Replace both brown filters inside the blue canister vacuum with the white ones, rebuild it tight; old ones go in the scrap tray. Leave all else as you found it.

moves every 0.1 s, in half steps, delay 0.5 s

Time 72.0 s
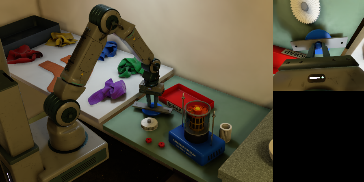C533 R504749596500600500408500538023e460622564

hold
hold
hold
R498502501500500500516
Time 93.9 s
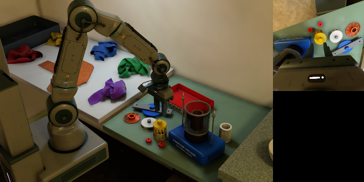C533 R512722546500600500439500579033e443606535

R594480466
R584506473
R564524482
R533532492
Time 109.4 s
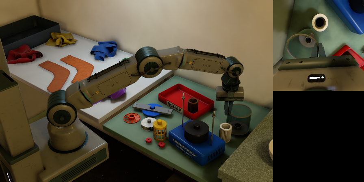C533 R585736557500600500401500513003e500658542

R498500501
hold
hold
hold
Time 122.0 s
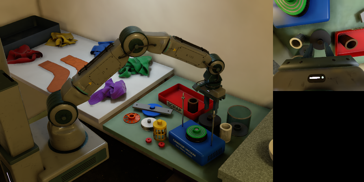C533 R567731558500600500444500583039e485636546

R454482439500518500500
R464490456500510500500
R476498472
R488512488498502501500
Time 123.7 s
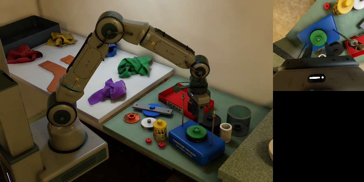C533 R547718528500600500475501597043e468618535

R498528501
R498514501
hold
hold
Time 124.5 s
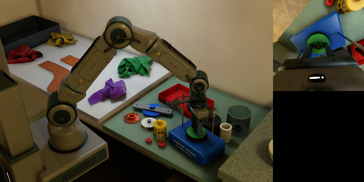C533 R547734528500600500475501597043e474623535

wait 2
R498494501
R498484501
R498474501
R498468504
R505468516
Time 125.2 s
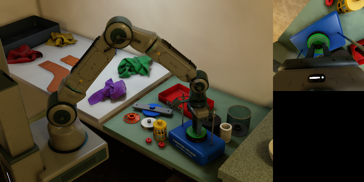C533 R547734528500600500475500597027e474623535

R512472532
R522478559
R522484583
R510488601
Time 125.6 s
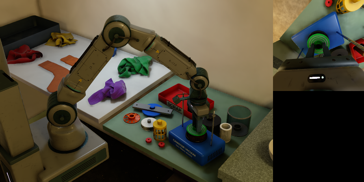C533 R547731528500600500475500597027e473622535

R493492607
R469498603
R450510596
R440534578
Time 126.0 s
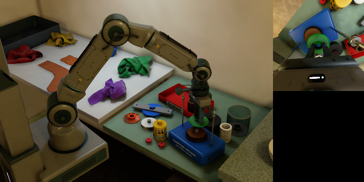C533 R550725534500600500475500597027e472621538

R440558560501498502500
R448582538
R462594526
R476598515
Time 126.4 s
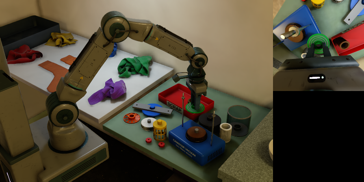C533 R548723557500600499475501597027e471622546

R488588507
R494566501
R497544502
R498522501
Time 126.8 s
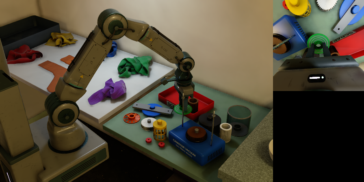C533 R537736568499600500474500597027e468622552

hold
R498502501
hold
hold
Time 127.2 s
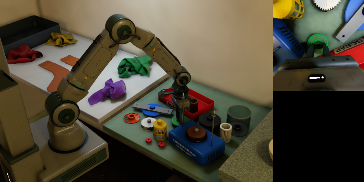C533 R534752569499600500474500597027e474628556

hold
R498502501
R498508501
R498512501
R499512503
R499510503
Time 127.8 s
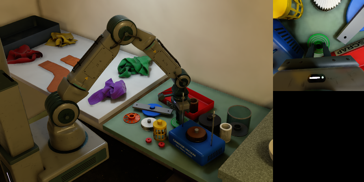C533 R534754569499600500474500597027e476630556

R498500501
hold
hold
hold
R499502503
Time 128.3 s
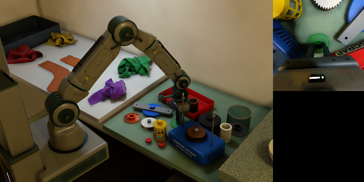C533 R534755569499600500474500597027e476631557

hold
R498502501500500500516
hold
hold
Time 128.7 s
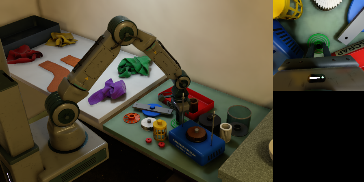C533 R534755569499600500474500597027e476631556

hold
hold
hold
R499494503
R499488503
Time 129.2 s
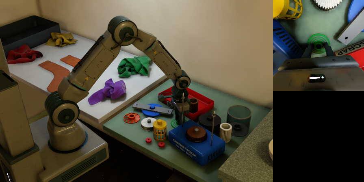C533 R534755569499600500474500597043e476631556

R498480501
R498474501
R502458499499498498500
R504442495499496498500
R512424486500490500500
R523412472500484500487
R533412459500480500500
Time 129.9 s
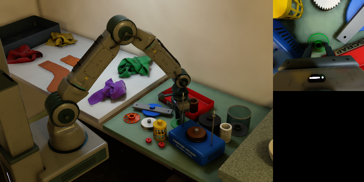C533 R534753569499600500474500597043e475629556

R537420445500478500500
R539432434500478500500
R536442424500478500500
R530452414500478500500
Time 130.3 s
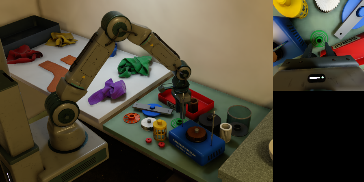C533 R535743569500600500472500596043e470624553

R521458408500480500500
R511468407498482501500
R501478413497484499500
R495494433499490498500
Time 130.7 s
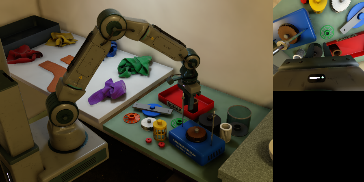C533 R543724557500600500456500590030e468620545

R489506455500494500500
R494516478
R497522495
R498518501
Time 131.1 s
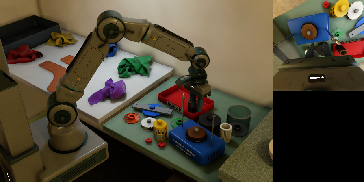C533 R548715541500600501445499584030e468618536

hold
hold
hold
R498516504
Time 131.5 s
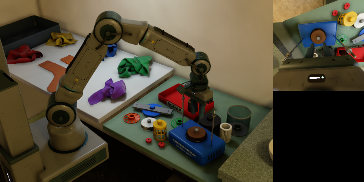C533 R547715528500600500439500579030e467617531

R498532504
R498546504
R499554503
R498556501
R498554501
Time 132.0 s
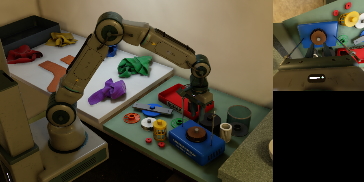C533 R547717528500600500439500579030e468618531

R498542501
R498530501
R498516501
hold
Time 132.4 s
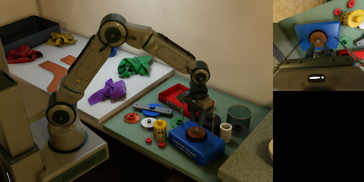C533 R547724528500600500439500579030e471620532

hold
R498500501500502500480
hold
hold
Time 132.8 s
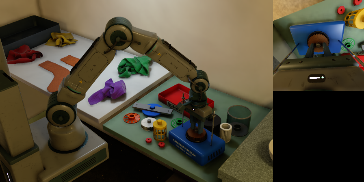C533 R547734528500600500439500579030e475623532

hold
hold
hold
R499494503
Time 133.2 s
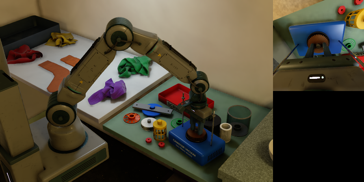C533 R547735528500600500440500580018e475623532

R499488503
R498482501
R498474501
R502456503
R509442511
R520440530
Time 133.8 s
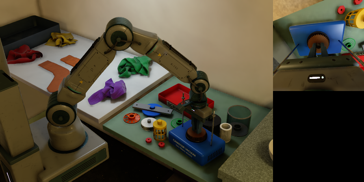C533 R547734528500600500440500580015e475623532

R529450552
R527464584
R519472605
R506474618
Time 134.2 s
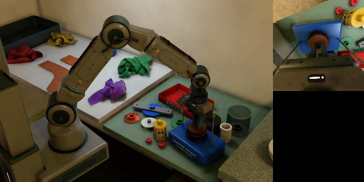C533 R548727528500600500440500580015e472621532

R497478619
R489482617
R483486618
R477492617
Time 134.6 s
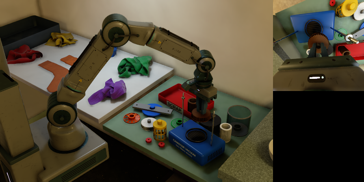C533 R553717541499600500440500580015e472621536

R473500617502498499500
R472514615
R470528612
R470550600
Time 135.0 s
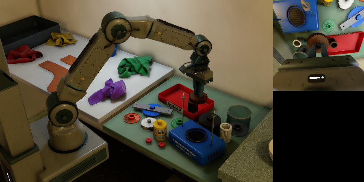C533 R553713562500600500440500580015e472623545

R471570588
R477592570
R482604551
R488606531
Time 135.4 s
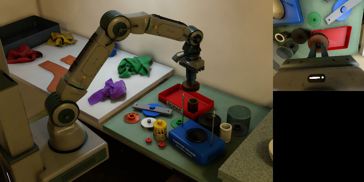C533 R548712586500600501439500579015e470625555

R494596518
R495576508
R497552502
R498524501
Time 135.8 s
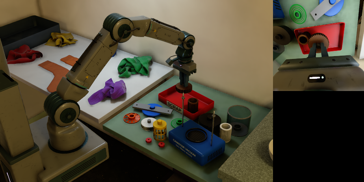C533 R542728605500600500439500579015e472631565

hold
R498500501
hold
R498502501
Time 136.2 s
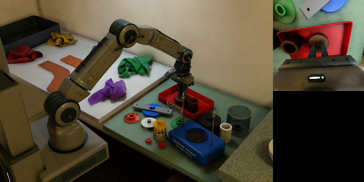C533 R541746608500600500439500579015e477639570

R499506503
R498510501
R498512501
R498512501
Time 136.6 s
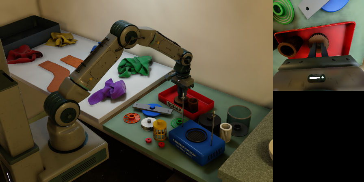C533 R541748608500600501439499579015e477641571

R498512501
R498510501
R498502501
hold
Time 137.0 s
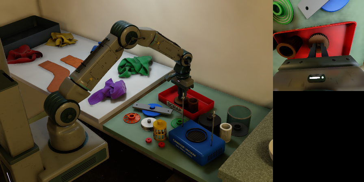C533 R541749608500600501439500579015e478641571

hold
hold
hold
hold
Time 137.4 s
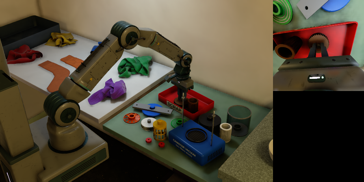C533 R541750608500600500439500579015e478642571

R500502500500500500514
hold
hold
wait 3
R498494501
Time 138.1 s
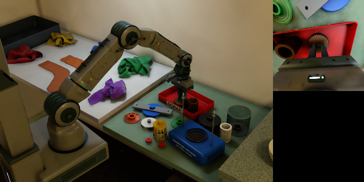C533 R541750608500600501439500579021e478642571

R498486501
R498478501
R496474500
R485470490
R471468475
R448472452
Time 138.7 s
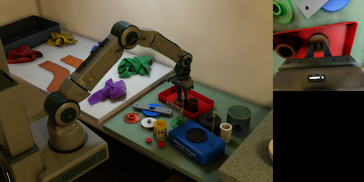C533 R541749608500600501439499579029e478642571

R430478435
R418486426
R416492423498500501500
R413498422
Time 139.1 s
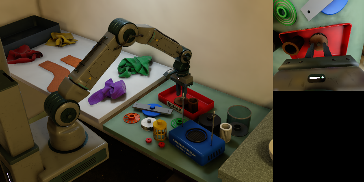C533 R539743607500600501439499579029e476638570

R415500421
R416504423
R419508425
R432514438
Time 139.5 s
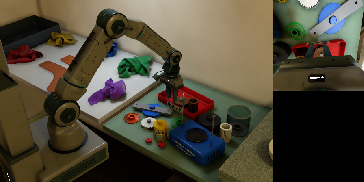C533 R528739595500600501439499579029e467625562

R450522456
R472530477
R489530493
R497520499
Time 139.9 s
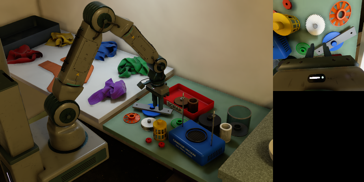C533 R510739579500600501439500579029e456615553

hold
hold
hold
hold
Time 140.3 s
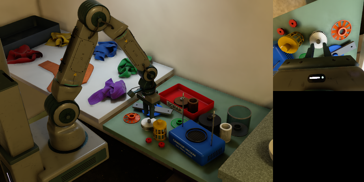C533 R499743568500600500439500580029e452612548

hold
R498516504
R498528504499498498500
R498532501
R498526501
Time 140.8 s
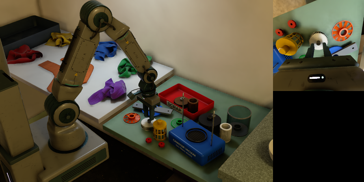C533 R499745568500600500439500580029e454613549

R498516501
hold
hold
R498500501500500500481
hold
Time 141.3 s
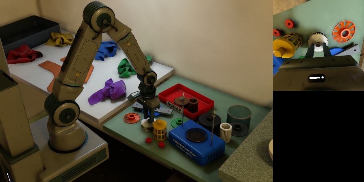C533 R499749569500600500439500579029e457615551

hold
R498502501
hold
hold
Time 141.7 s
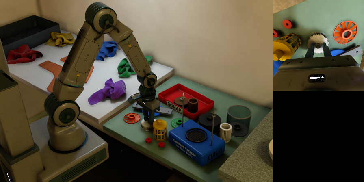C533 R499751568500600500439500579029e458616552

R499482503
R504462502
R520440502
R540430504
R566434505
R584444500
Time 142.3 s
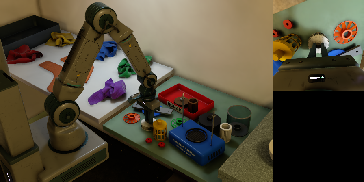C533 R499751568500600500439500579015e458616552

R597458495
R601464490
R602466483
R598466473
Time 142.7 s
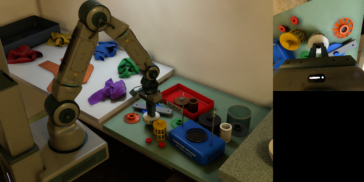C533 R502742569500600500439500579015e452612548

R592462463
R584456454
R570450441499502498500
R555448429
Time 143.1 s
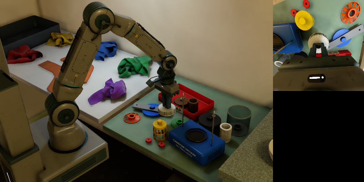C533 R522730568500600500439500579015e458614547

R536448417
R521454410500500500500
R501476413
R487504421
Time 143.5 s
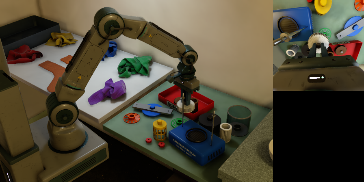C533 R542721560500600500439500579015e466618544

R483540438
R484566454
R486584473
R491584489
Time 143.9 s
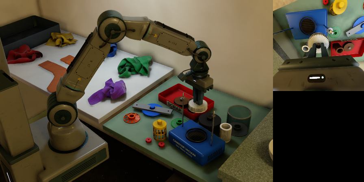C533 R551711544500600500439500579015e468618537

R496566498
R498544501
R498522501
hold
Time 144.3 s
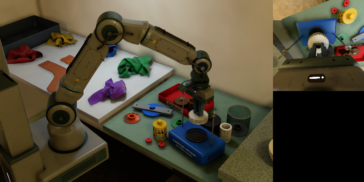C533 R548717530500600500439500579015e468618532

hold
hold
R498502501
R498506501
